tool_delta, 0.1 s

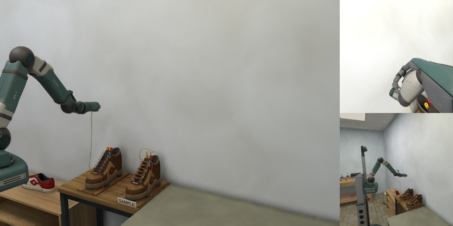R -430 471 1905, -20 42 89, 97 -3 23, 0, tips 18 37 107, 20 51 108, 7 44 64. Camera 876, 0 25 97, 100 0 0

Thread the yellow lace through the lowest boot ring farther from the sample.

R437493529503485493500t501504498i500497497m500500501
